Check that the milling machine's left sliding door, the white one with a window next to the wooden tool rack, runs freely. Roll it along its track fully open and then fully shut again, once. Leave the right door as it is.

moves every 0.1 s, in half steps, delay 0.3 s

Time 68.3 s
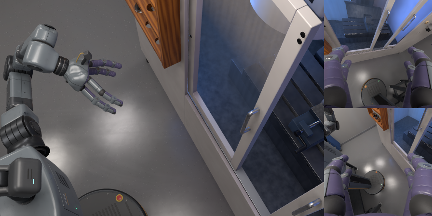C566 R491783272482561577597524504151t522413676i522587676m478587676r478413676e437806167 L444771390578561490510471405151t522588676i522412676m478412676r478588676e335812434

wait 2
Le518512501
Le530518503
Le530518503
Le530518503
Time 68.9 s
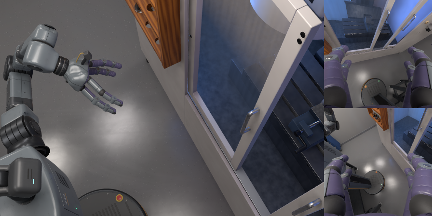C566 R491783272482561577597524504151t522413676i522587676m478587676r478413676e437806167 L444771390578561490510471405151t522588676i522412676m478412676r478588676e335812434

Le533518501
Le534518500
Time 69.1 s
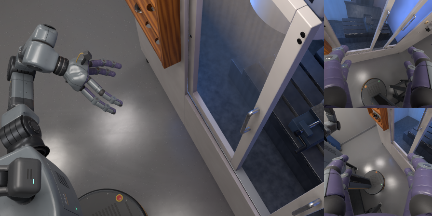C566 R491783272482561577597524504151t522413676i522587676m478587676r478413676e437806167 L444771390579561490510471405151t522588676i522412676m478412676r478588676e339814434

L503502498t500492500i500508500m500508500r500492500e527512500
L516506495502500499500t500488500i500512500m500512500r500488500e511500502
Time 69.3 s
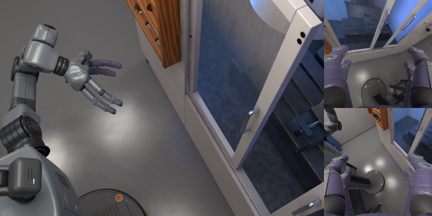C566 R491783272482561577597524504151t522413676i522587676m478587676r478413676e437806167 L444772390578561490510471405151t522588676i522412676m478412676r478588676e342816434

L528510491t500489500i500511500m500511500r500489500e498486504
L542516486504500499500t500492500i500511500m500511500r500489500e494476509
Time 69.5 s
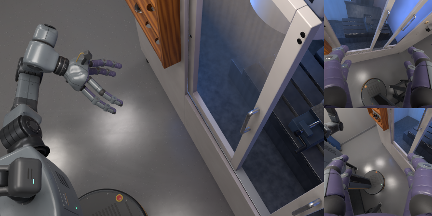C566 R491783272482561577597524504151t522413676i522587676m478587676r478413676e437806167 L444771390578561490510471405151t522588676i522412676m478412676r478588676e346818434

L557520483506498498500t500495500i500511500m500511500r500489500e497466512
L572524480505498496500t500495500i500511500m500511500r500489500e509466513
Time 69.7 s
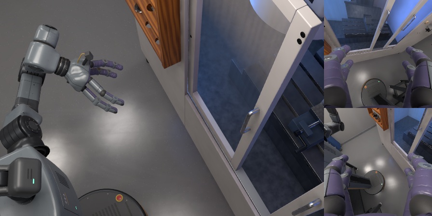C566 R491783272482561577597524504151t522413676i522587676m478587676r478413676e437806167 L446772389579561490510471405140t522580676i522420676m478420676r478580676e347819435

L576526479506500495500t500494500i500511500m500511500r500489500e515462514
L570524481506500495500t500493500i500511500m500511500r500489500
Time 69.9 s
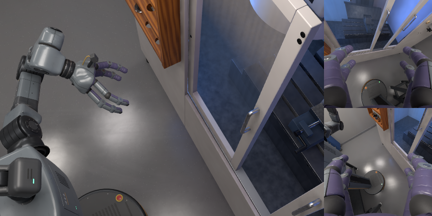C566 R491783272482561577597524504151t522413676i522587676m478587676r478413676e437806167 L450774388579561491510473404128t522574676i522426676m478426676r478574676e347816436

L563522481504500495500t500492500i500511500m500511500r500489500e520464510
L566522481504500495500t500491500i500511500m500511500r500489500
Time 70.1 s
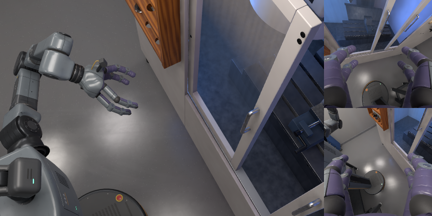C566 R491782272482561577597524504151t522413676i522587676m478587676r478413676e437806167 L456776386579561493511474404120t522571676i522432676m478432676r478568676e347811437

L579528479506500495500t500491500i500512500m500512500r500488500
L593534474506500495500t500491500i500512500m500512500r500488500
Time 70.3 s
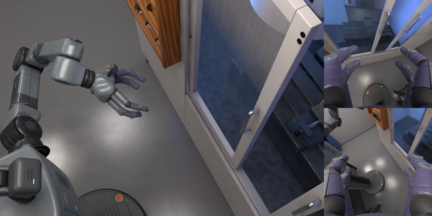C566 R491783272482561577597524504151t522413676i522587676m478587676r478413676e437806167 L466780384579560495511478403106t522566676i522441676m478441676r478559676e349806439

L600538474506500495500t500491500i500512500m500512500r500488500
L598538475508500494500t500491500i500512500m500512500r500488500
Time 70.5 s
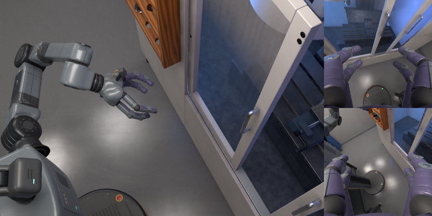C566 R491783272482561577597524504151t522413676i522587676m478587676r478413676e437806167 L473782382580560497512479403094t522561676i522447676m478447676r478553676e354804440

L595536475508498494500t500489500i500511500m500511500r500489500
L592536477508498494500t500488500i500505500m500505500r500495500
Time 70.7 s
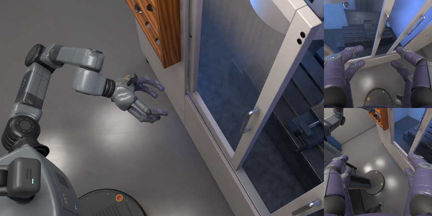C566 R490782272482561577597524504151t522413676i522587676m478587676r478413676e437806167 L483786380581559498511481402081t522555676i522455676m478455676r478545676e365807440

L592536480508500494500t500488500i500504500m500504500r500496500
L594538483508500494500t500498499i500503499m500503499r500497499
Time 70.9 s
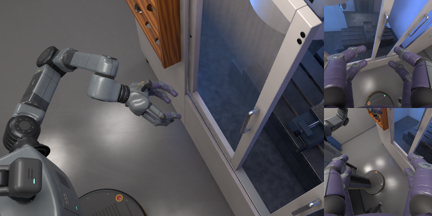C566 R491783272482561577597524504151t522413676i522587676m478587676r478413676e437806167 L494790377582558500511484402068t522549676i522462676m478462676r478538676e375810438

L597540483508498494500t500492498i500515496m500515496r500485496
L593540484509498496500t500495500i500501500m500501500r500499500e560522466
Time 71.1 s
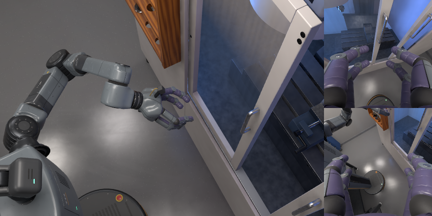C566 R491783272482561577597524504151t522413676i522587676m478587676r478413676e437806167 L505794375582557502512487402055t522541676i522467676m478467676r478533676e384812435

L585538487506500495500t500491499i500509498m500509498r500491498
L575534490506500495500t500499501i500494502m500494502r500506502
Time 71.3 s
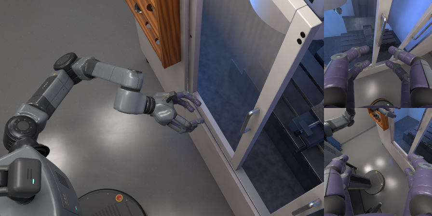C566 R491783272482561577597524504151t522413676i522587676m478587676r478413676e437806167 L515798373583555504512490401048t522536676i522468676m478468676r478532676e391814433

L565532494506500495500m500495501r500505501
L559528496505500496500
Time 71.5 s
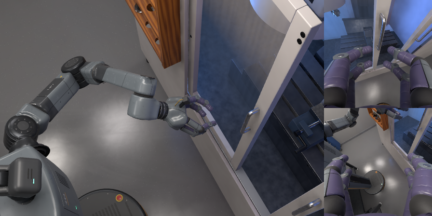C566 R491783272482561577597524504151t522413676i522587676m478587676r478413676e437806167 L525803371584554507512493401037t522532675i522476674m478476674r478524674e398816429

L552526499503498498500
L544522500503498498500
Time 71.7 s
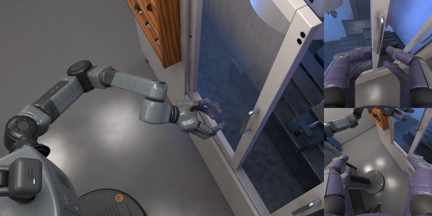C566 R491783272482561577597524504151t522413676i522587676m478587676r478413676e437806167 L534807370584553508512496401034t522529675i522476674m478476674r478524674e403817426

L537518500502500496500i500499500
L530516500502500496500
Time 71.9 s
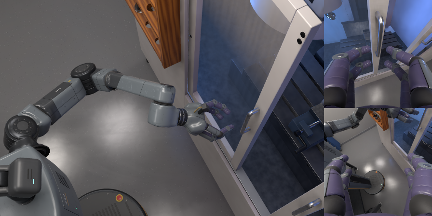C566 R491783272482561577597524504151t522413676i522587676m478587676r478413676e437806167 L541810370585552509512497401040t522531676i522471676m478471676r478529676e407818423

L520512503
L511506502502500499500
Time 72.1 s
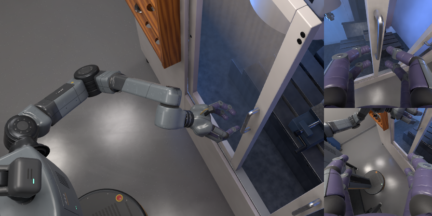C566 R491783272482561577597524504151t522413676i522587676m478587676r478413676e437806167 L546813370585552511513499401041t522531676i522470676m478470676r478530676e409818421

hold
hold
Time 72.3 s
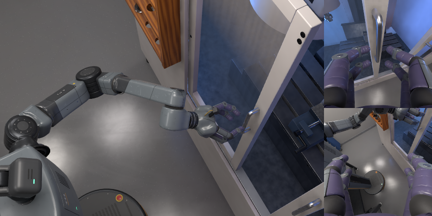C566 R491783272482561577597524504151t522413676i522587676m478587676r478413676e437806167 L549815370586551511513499401042t522531676i522470676m478470676r478530676e411819420

hold
L508506501t500495500i500505500m500504500r500496500
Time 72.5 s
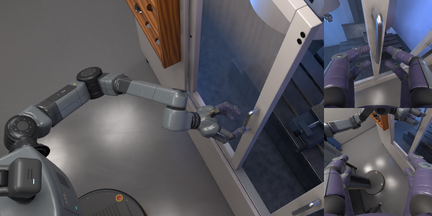C566 R491783272482561577597524504151t522413676i522587676m478587676r478413676e437806167 L551815371586550512514500401042t522531676i522470676m478470676r478530676e411819419

L520512503
L524514502t500495500i500505500m500504500r500496500
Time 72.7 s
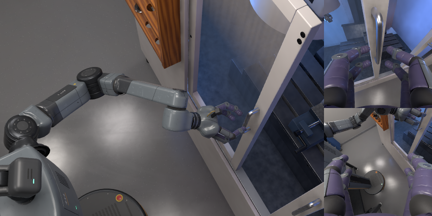C566 R491783272482561577597524504151t522413676i522587676m478587676r478413676e437806167 L551816370586550512513500401042t522531676i522469676m478470676r478530676e411819419

L525514504t500495500i500505500m500504500r500496500
L522512503t500495500i500505500m500504500r500496500
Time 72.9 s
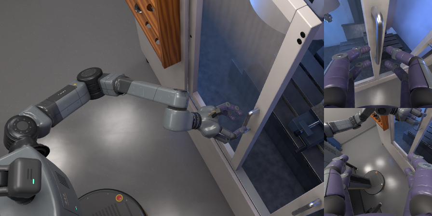C566 R491783272482561577597524504151t522413676i522587676m478587676r478413676e437806167 L552816371586550512513500401037t522528676i522472676m478472676r478528676e412819419

L520510503t500495500i500505500m500504500r500496500
L512508503t500495500i500505500m500504500r500496500
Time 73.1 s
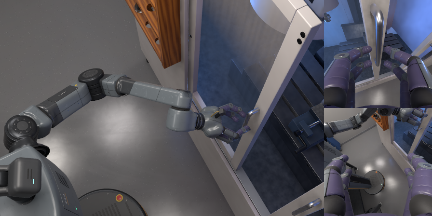C566 R491783272482561577597524504151t522413676i522587676m478587676r478413676e437806167 L555818371586550512513500401031t522525676i522475676m478474676r478526676e413819418

L507504502t500495500i500505500m500504500r500496500
L503502500t500495500i500505500m500504500r500496500
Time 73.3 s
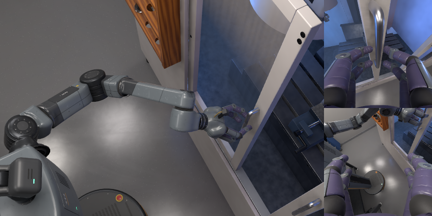C566 R491783272482561577597524504151t522413676i522587676m478587676r478413676e437806167 L558819371586550512513500401025t522522676i522478676m478476676r478524676e414819417

Lt500495500i500505500m500504500r500496500
Lt500495500i500505500m500504500r500496500
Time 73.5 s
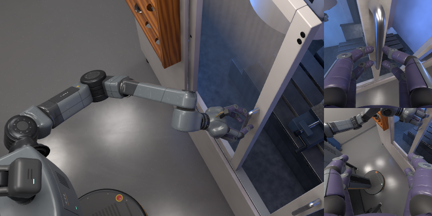C566 R491783272482561577597524504151t522413676i522587676m478587676r478413676e437806167 L559820372586550512513500401019t522518676i522481676m478479676r478521676e415819416

Lt500495500i500505500m500504500r500496500
Lt500495500i500506500m500504500r500496500
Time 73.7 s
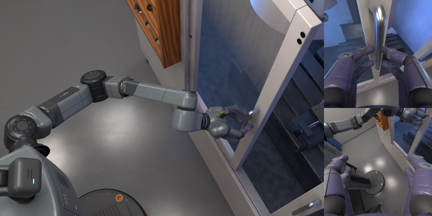C566 R491783272482561577597524504151t522413676i522587676m478587676r478413676e437806167 L559821372586550512513500401012t522515676i522483676m478481676r478519676e415819416

Lt500495500i500506500m500504500r500496500
Lt500499500i500506500m500504500r500495500
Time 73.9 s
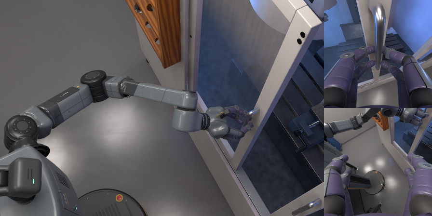C566 R491783272482561577597524504151t522413676i522587676m478587676r478413676e437806167 L559821372586550512513500401006t522512676i522486676m478483676r478517676e415819416

Lt500495498i500506497m500506498r500494498
Lt500485493i500519490m500520491r500481491
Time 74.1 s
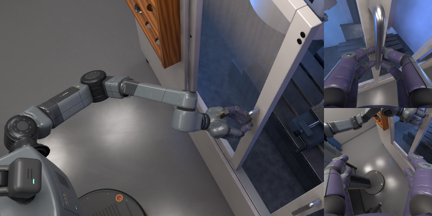C566 R491783272482561577597524504151t522413676i522587676m478587676r478413676e437806167 L559820371586550512513500401001t522509676i522490676m478485676r478515676e415819416

Lt500477487i500531481m500532482r500469482
Lt500475485i500534478m500535480r500466480
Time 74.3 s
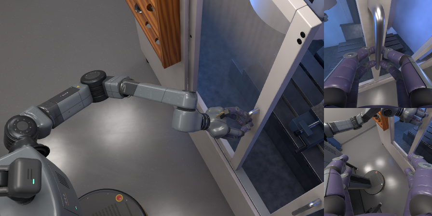C566 R491783272482561577597524504151t522413676i522587676m478587676r478413676e437806167 L559820371586550512513500401000t522509677i522491677m478486676r478514676e415819416

Li500532479m500534480
L497498502t500477487i500531480r500468482
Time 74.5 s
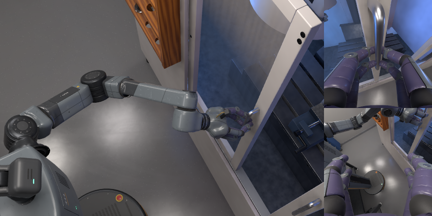C566 R491783272482561577597524504151t522413676i522587676m478587676r478413676e437806167 L559821371586550512513500401000t522507676i522494675m478488675r478512675e415819416

L492498513
L485498526m500533481
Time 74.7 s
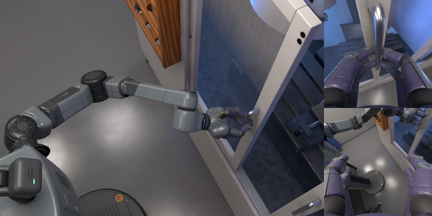C566 R491783272482561577597524504151t522413676i522587676m478587676r478413676e437806167 L560821371585551512513500401000t522506675i522495674m478488675r478511674e415819416

L476498545500496497500
L467498566m500530483
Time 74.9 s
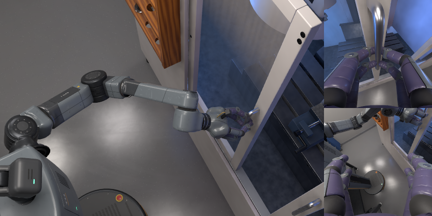C566 R491783272482561577597524504151t522413676i522587676m478587676r478413676e437806167 L560821371585551512513500401000t523506675i522495674m478488675r478511674e416819416

L457498586499494496500e444510536
L449498602499492496500
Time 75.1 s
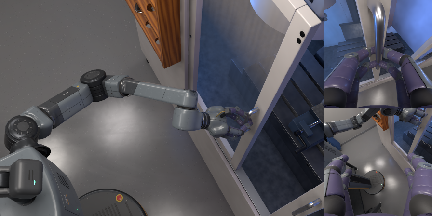C566 R492783271482560578597524504151t522413676i522587676m478587676r478413676e437806167 L559821373585551511513501401000t523507675i522495674m478490674r478511674e415819417

L444498613500492497500m500530482
L444498616500492497500t499475485
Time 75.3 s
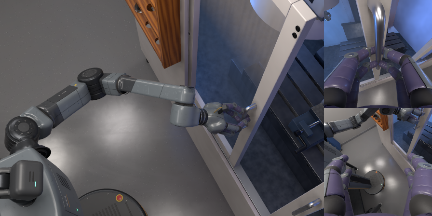C566 R492783270482560578597524504151t522413676i522587676m478587676r478413676e436806167 L556821378585551512514501401000t523508676i522495675m478491674r478511674e411819419

L444498613499492496500
L448498608499492496500
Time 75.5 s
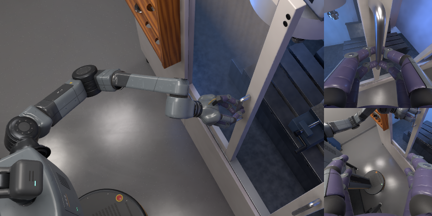C566 R492783271482560578597524504151t522413676i522587676m478587676r478413676e437806167 L553821385585551514516500401000t523508676i522495675m478491674r478511674e406820423

L448498605500492497500
L447498606500492497500
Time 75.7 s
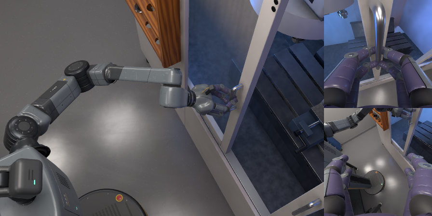C566 R491783271482561578597524504151t522413676i522587676m478587676r478413676e437806167 L546821399584551516518500402000t523508676i522495675m478491674r478511674e398819428

L446498609500492497500
L444498613500490497500
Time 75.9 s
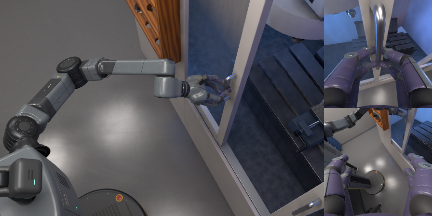C566 R491783271482561578597524504151t522413676i522587676m478587676r478413676e437806167 L541821409584551517520500402000t523508676i522495675m478491674r478511674e390818431

L445498615500490497500
L445498615500490497500
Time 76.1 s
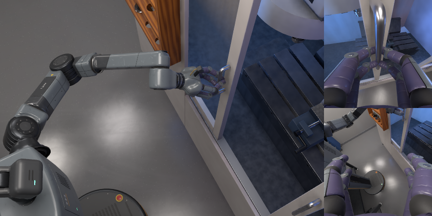C566 R492783271482560578597524504151t522413676i522587676m478587676r478413676e437806167 L536821418584551519522500402000t523508676i522495675m478491674r478511674e384816434

L446498612501492494500
L448498608501492494500
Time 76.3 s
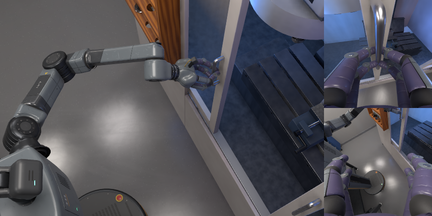C566 R491783271482560578597524504151t522413676i522587676m478587676r478413676e437806167 L531821428583552521524500403000t522508676i522495675m478491674r478511674e377814436

L452498597500492497500t500475486
L457498586502492496500m500531482
